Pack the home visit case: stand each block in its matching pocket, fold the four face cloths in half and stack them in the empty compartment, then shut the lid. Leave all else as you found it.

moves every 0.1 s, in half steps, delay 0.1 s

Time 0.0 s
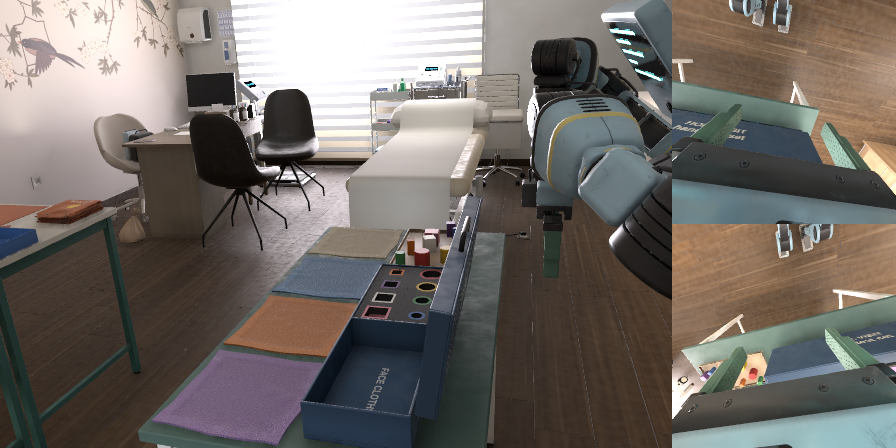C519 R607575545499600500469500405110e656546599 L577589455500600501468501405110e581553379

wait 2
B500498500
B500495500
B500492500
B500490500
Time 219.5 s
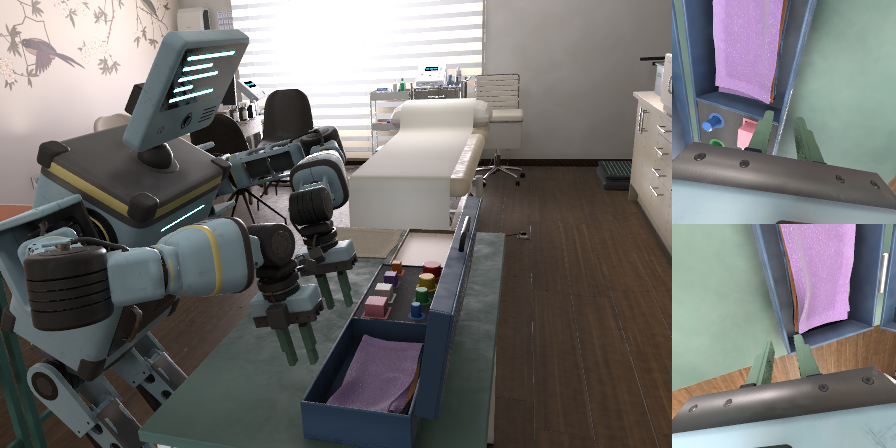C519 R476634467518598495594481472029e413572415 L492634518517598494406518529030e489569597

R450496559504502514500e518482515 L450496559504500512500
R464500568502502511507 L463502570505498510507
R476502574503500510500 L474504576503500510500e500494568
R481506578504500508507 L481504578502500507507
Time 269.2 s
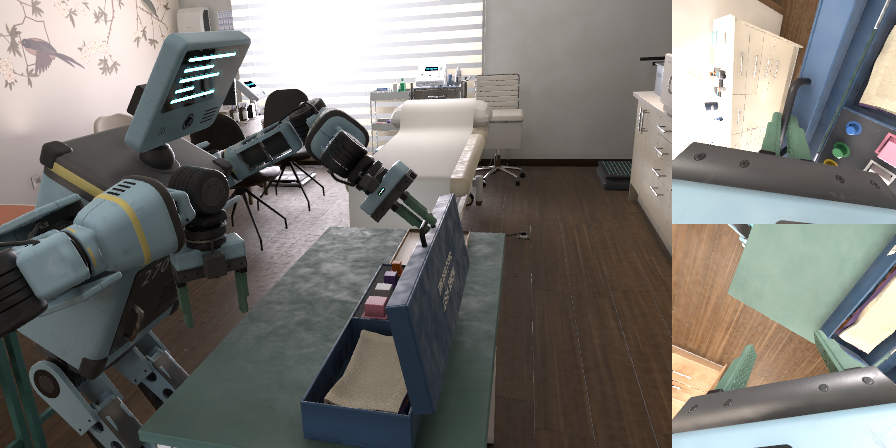C519 R445610462501600500588500547081e392571410 L539593511573564476439577519010e484553600

L461514516499500497500
L461516516499498497500
L461520516501498498500
L463520515501500498500e497492509
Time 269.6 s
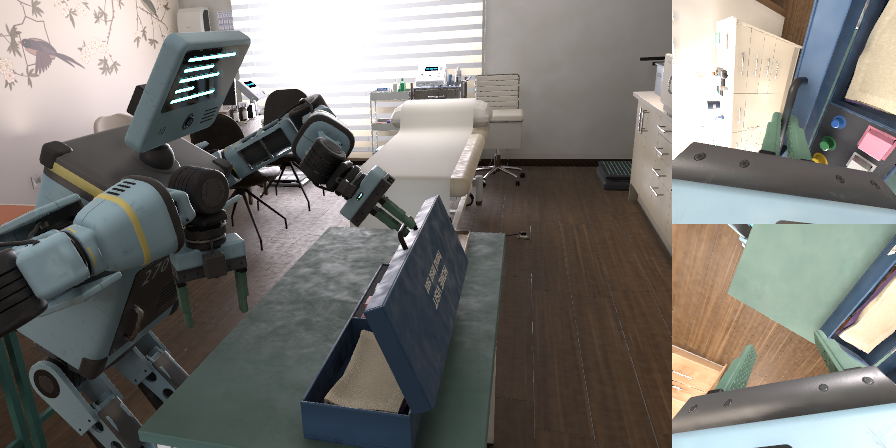C519 R445610462501600500588500547081e392571410 L530596514575561476442579518010e484551604

L465522515499500497500e497492509
L465524515499500497500
L465526515501498498500
R502500501 L468528514501498496500
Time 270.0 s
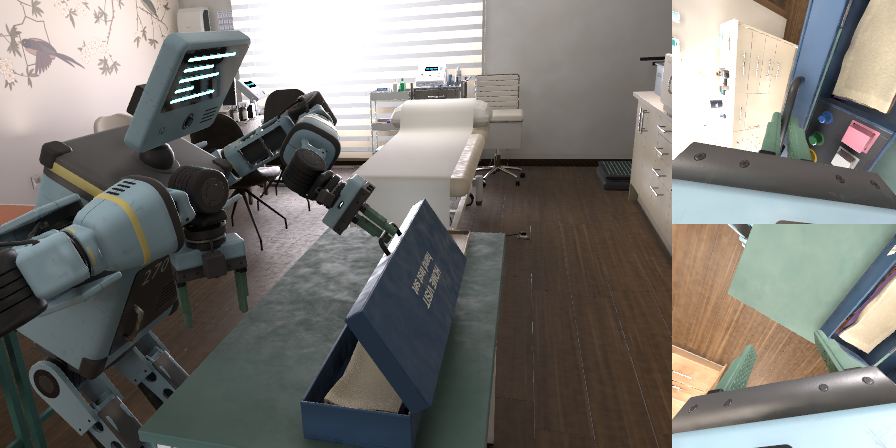C519 R445610462501600500588500547081e392571410 L521600517577558475444581517010e483550606

L469530515499500496500
L469532515499500497500
L472532514501498498500
L474534514501498498500
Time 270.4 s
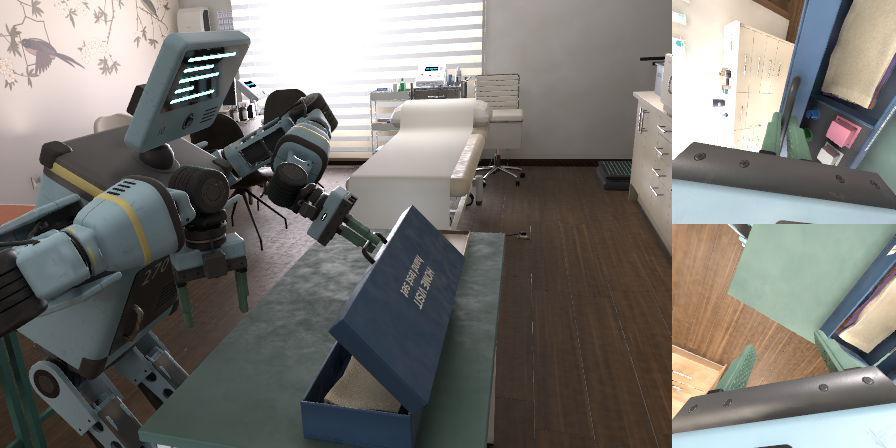C519 R445610462501600500588500547081e392571410 L513605519579555474447583516010e484551606

L475536512501500496500
L476536513501498496500
L476538513501498496500e503510484
L479540512501500496500e503512484
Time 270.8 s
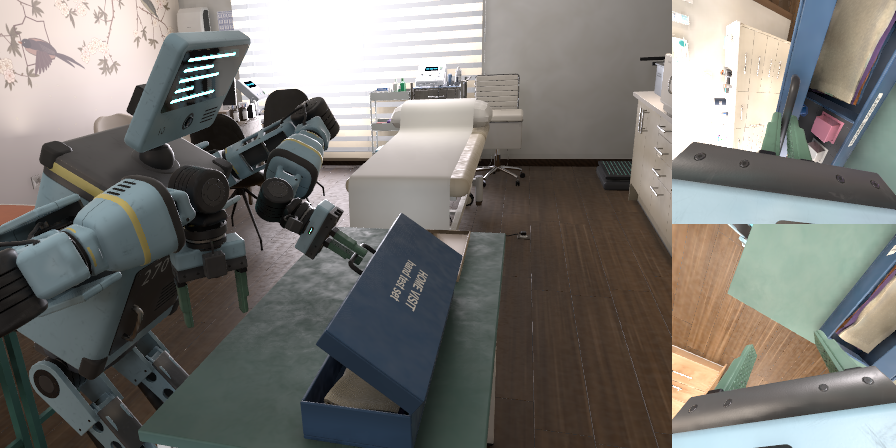C519 R445610462501600500588500547081e392571410 L507613521581552474450585515010e485554603

L482540511499500496500e506518483
L483540511499498496500
L483542511501498496500
L486544510501498496500
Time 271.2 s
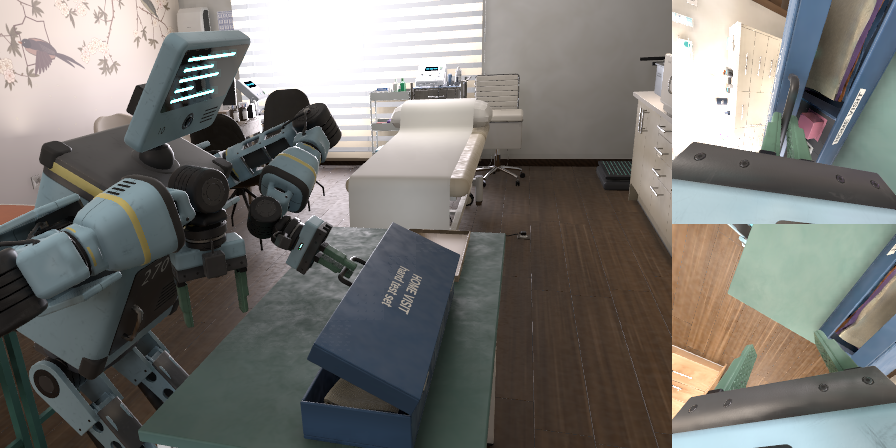C519 R445610462501600500588500547081e392571410 L502621522583549473453587514010e486558599

L488544509501498496500
L490542509501500496500
L493538508501500496500
L495530507501498496500
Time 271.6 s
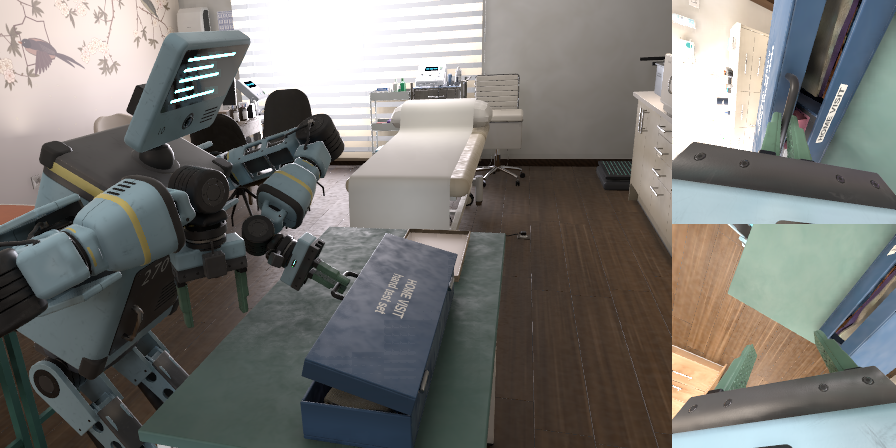C519 R445610462501600500588500547081e392571410 L499629523584547472455588513010e487563596

L498526506e500512483
L500518506
L502512505503498499500
hold
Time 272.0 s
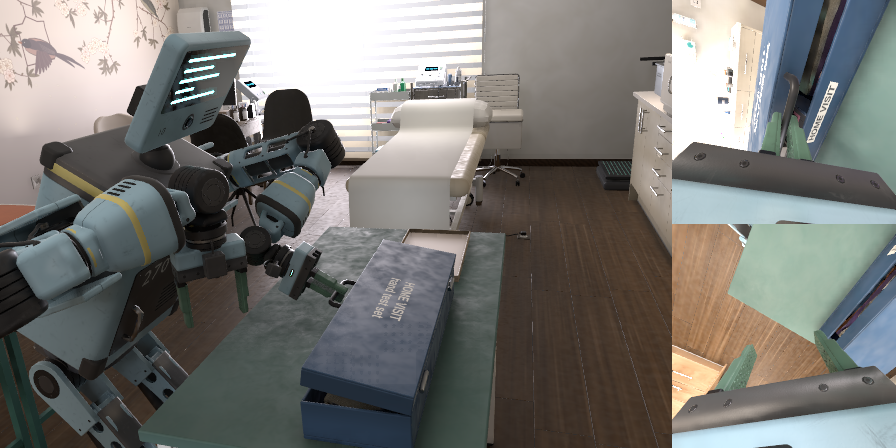C519 R445610462501600500588500547081e392572410 L497633524585545472457589513010e488566593

hold
hold
L503504503
hold
L503506503
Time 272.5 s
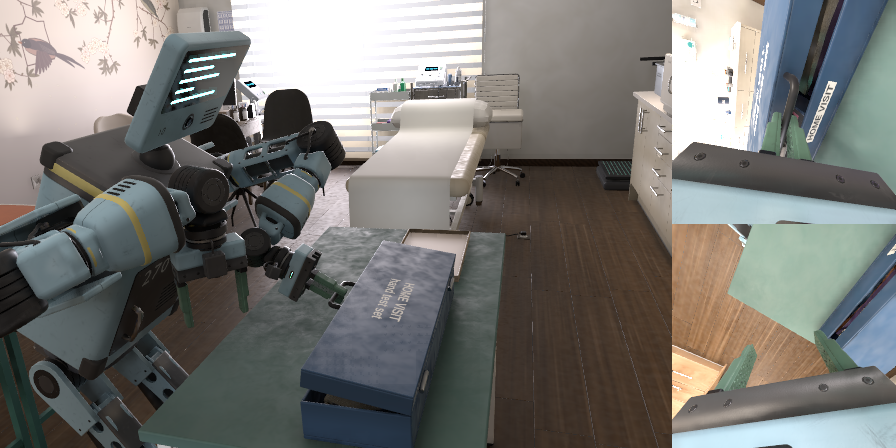C519 R445610462501600500588500547081e392572410 L497634524585545472457589513010e488567592

L502510505504498499500
L502510505
L503510503
L501510503503498497500
